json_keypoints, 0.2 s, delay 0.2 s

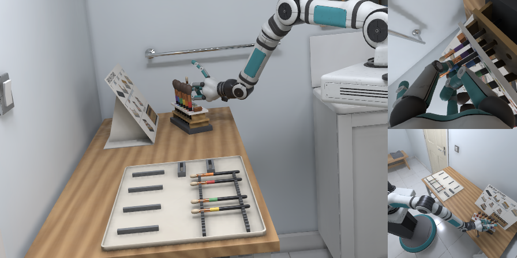R 934 -2 143, 98 21 -4, -21 98 2, 12, tips 0 -9 148, -20 7 93, 9 13 148, -9 14 149, -109 -35 131. Base. Camera -679 1520 571, 70 -66 -26, -70 -71 -10
{"arm": {"points": [816.4, -27.2, 147.8, 936.9, -17.4, 142.3, 930.3, 13.5, 143.0], "thumb": [0.0, -8.8, 147.8], "index": [-19.7, 6.6, 93.5], "middle": [9.5, 13.3, 147.8], "ring": [-8.9, 13.6, 149.4], "little": [-109.0, -35.2, 131.0]}, "base": [0.0, 0.0, 0.000]}

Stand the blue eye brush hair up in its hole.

{"arm": {"points": [824.4, -25.6, 159.0, 936.6, -10.6, 117.6, 932.3, 8.9, 118.1], "thumb": [0.0, -4.9, 145.8], "index": [-19.7, 6.6, 93.2], "middle": [9.2, 11.2, 147.0], "ring": [-8.5, 11.4, 148.5], "little": [-110.4, -35.6, 129.7]}, "base": [0.2, 0.0, 0.000]}
